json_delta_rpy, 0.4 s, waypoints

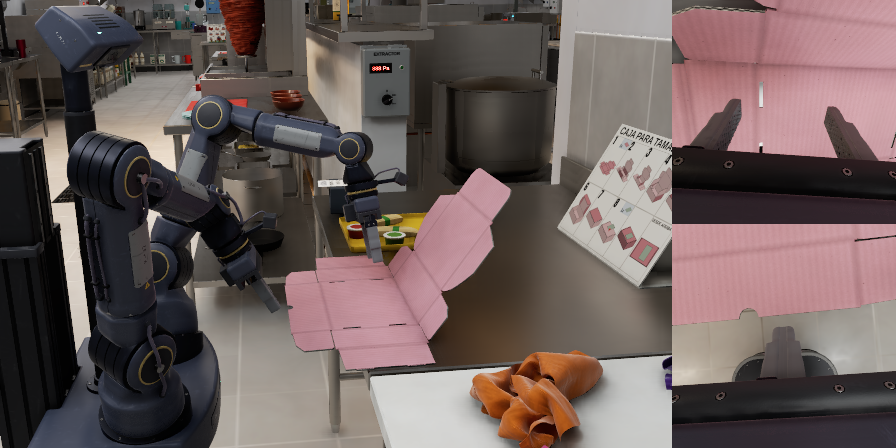R 294 -40 825, 50 0 -87, 0 -100 0, 0. L 508 104 864, 15 -23 -96, -2 -97 23, 83. Base. Camera 293 -1349 1366, 9 95 -28, 99 -10 -2

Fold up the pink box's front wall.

{"right": {"position": {"x": -0.1, "y": -0.7, "z": -0.2}}, "left": {"position": {"x": -13.6, "y": -63.1, "z": -10.0}, "rotation": {"roll": 13.2, "pitch": -3.6, "yaw": 1.5}, "grip": 0.82}, "base": {"forward": 0.0, "left": -0.2, "turn_left": 0.0}}
